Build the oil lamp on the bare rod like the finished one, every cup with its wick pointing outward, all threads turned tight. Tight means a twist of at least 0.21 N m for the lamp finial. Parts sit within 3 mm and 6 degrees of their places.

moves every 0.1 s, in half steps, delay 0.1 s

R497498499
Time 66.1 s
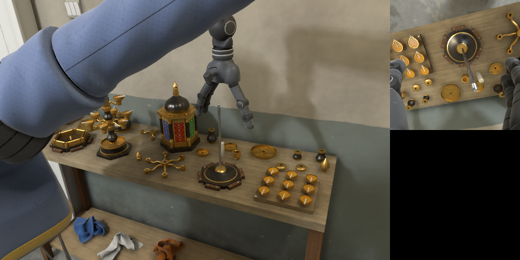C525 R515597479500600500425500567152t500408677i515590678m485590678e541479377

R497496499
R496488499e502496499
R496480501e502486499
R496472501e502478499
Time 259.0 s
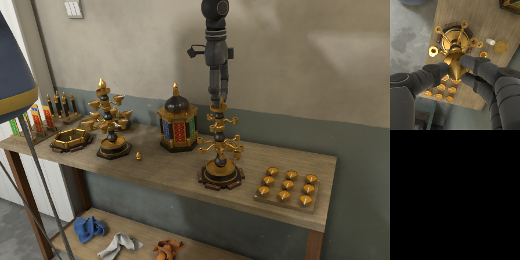C525 R511585485500600500523500597016t500480676i515516677m485521678e555460395

R501496497500526500500i500488495m500479492e501500496
R501496497500526500500
R499496498499524498500
R499496498499516498500
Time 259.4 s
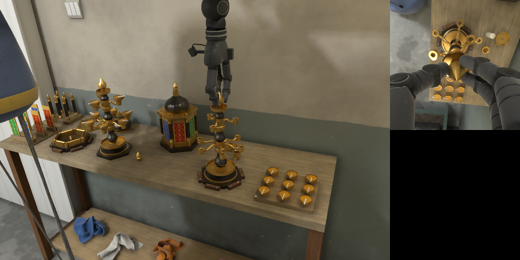C525 R511585485500600500539500592016t500480676i515515677m485521678e555459395

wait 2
Rt500516493i500492497m500484494
Rt500505498i500497499m500494498
Rt500499500i500501500m500501500
Rt500498500i500502500m500502500
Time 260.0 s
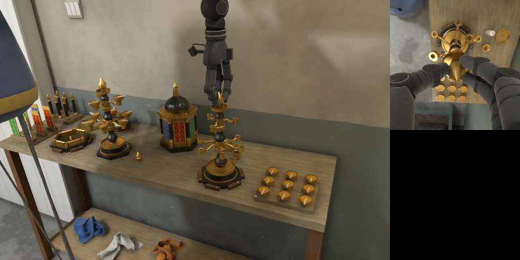C525 R511585486501600500543499590017t500479676i515516678m485522678e555459395

Rt500497500i500504500m500502500
Rt500496500i500504500m500503500
Rt500489500i500515500m500509500
Rt500492500i500516499m500507499
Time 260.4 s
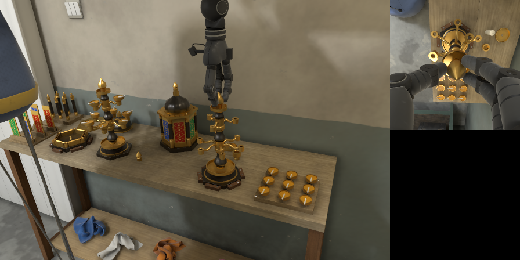C525 R511584486501600500544499590024t500476676i515520678m485525678e555459395

Ri500512500m500504500
Ri500503500m500501500
Rt500499500
Ri500498500
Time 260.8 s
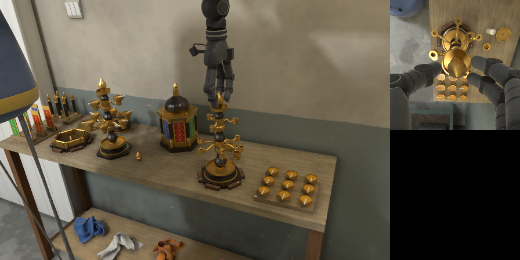C525 R512584485501600500544500590042t500468676i515534678m485531678e555459395

hold
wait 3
R497496497
hold
hold
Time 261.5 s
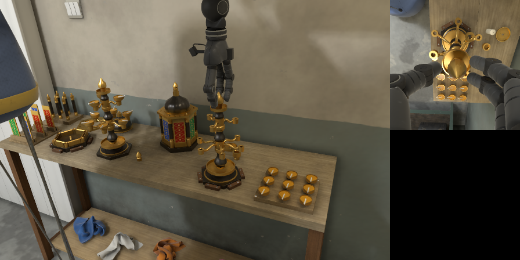C525 R511584485501600500544500590042t500467676i515532678m485531678e555459395

hold
R497476499
R497452499t500502501i500497501m500498500
R500436500t500504499i500497500m500496499e498458488
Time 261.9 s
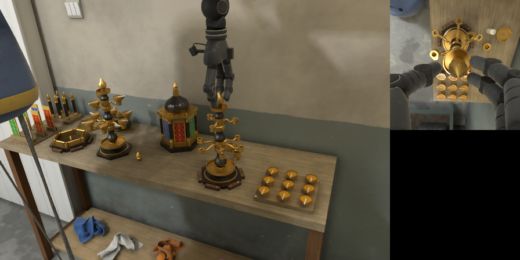C525 R511583485501600500544500590042t500467676i515532678m485531678e555458394

R504438501500496500500t500502500m500498500e493432492
R522464497500476500500t500505499i500496499m500496499e495448485
R543496490498452501500t500500501i500499500m500500501e502486474
R558524485498440501500m500501500e506508468
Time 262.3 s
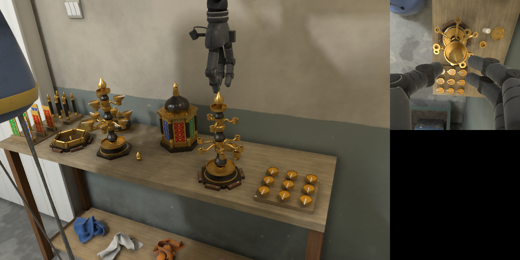C525 R514572484501600501538499593035t500470676i515529678m485528678e554447392

R559542482500438500500e508522468
R558554478500436500500t500499500e510540467
R553560476500438500500
R549570475499438498500
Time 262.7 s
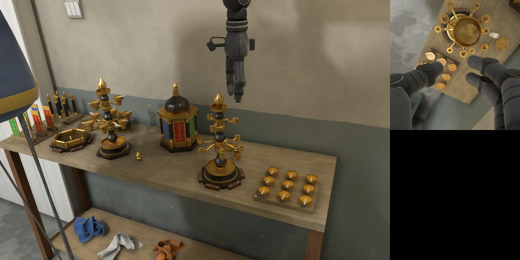C525 R527580481500600500493500600036t500470677i515528678m485529678e556451386

R546574474501438497500
R544576475502438499500e504532482
R545580472502436499500e504540482
R540580474499436498500e504550488
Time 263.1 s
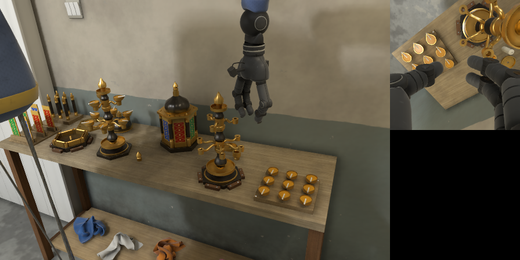C525 R538597475500600500450500586037t500470677i515528678m485529678e557458382

R537584473499436498500e504570482
R533586478501438497500
R529586480502438499500
R520582485502438499500e498564494
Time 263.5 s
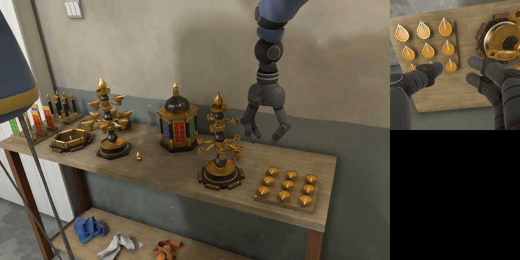C525 R546615470500600499416500555037t500470677i515528678m485529678e558470379

R515584487501440497500
R508576491501462497500
R499560498501484497500
R497532497
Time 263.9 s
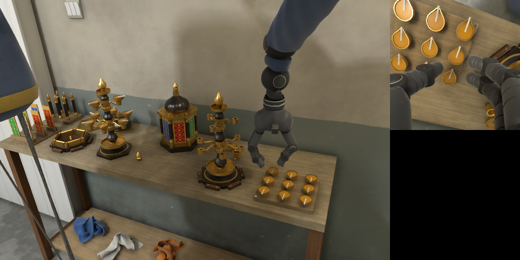C525 R550633468500600500402500519037t500470677i515528678m485529678e557481381

R496508499
hold
hold
R496514501
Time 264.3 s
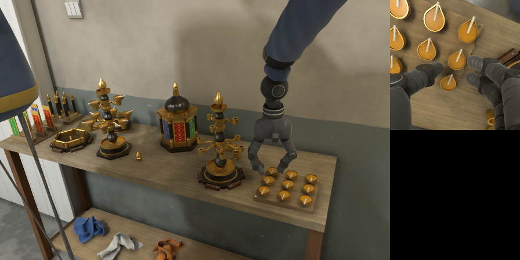C525 R550638468501600500401501517037t500470677i515528678m485529678e557484382

R496532501499500503500
R496538501
R496532501
R497526499
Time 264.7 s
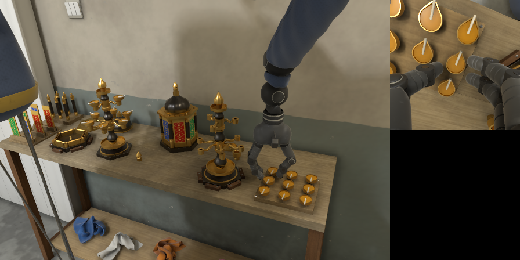C525 R550644468499600500401499517037t500470677i515528678m485529678e556488384

R497520499
R497510499
hold
hold
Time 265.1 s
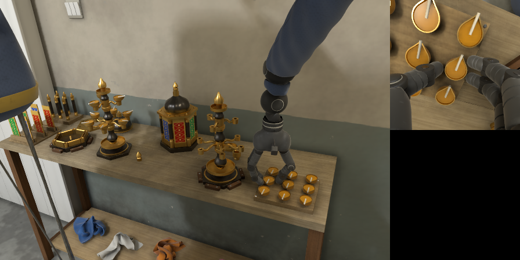C525 R550649468499600500401499517037t500470677i515528678m485529678e556491385

Rt500505500i500496500m500496500
hold
Rt500505500i500496500m500496500
Rt500505500i500496500m500496500
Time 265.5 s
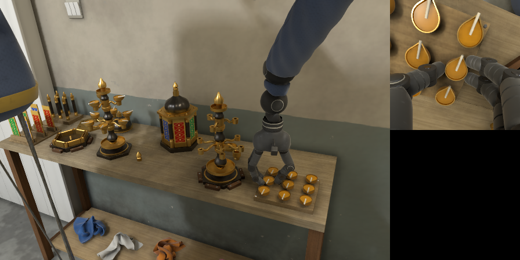C525 R550649468499600500401499517029t500474677i515525678m485526678e556491385

Rt500501500i500496500m500495500
Rt500504499i500498500m500498500
Rt500511496i500493498m500493498
Rt500519493i500488496m500488496
Rt500520492i500486495m500486495
